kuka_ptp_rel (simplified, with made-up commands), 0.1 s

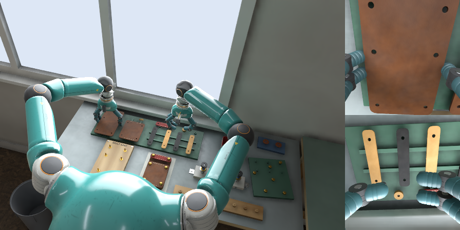R joints 114 47 -74 81 94 -92 -31, 575 -86 109, -1 0 -100, 0 100 0, 31, tips 0 -25 130, 12 23 131, -12 23 130. L joints 116 66 -98 82 -78 71 -51, 594 266 30, 1 1 -100, 0 -100 -1, 91, tips 0 56 145, 12 -52 147, -12 -52 147. Torso joints 371. Base. Camera -372 -207 1158, 69 12 -71, 23 -97 7

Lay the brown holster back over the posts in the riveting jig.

R: GRIP(30.2)
L: PTP_REL {A1 0.80, A2 0.73, A3 0.30, A4 1.15, A5 0.13, A6 0.85, A7 0.59}
L: GRIP(76.0)
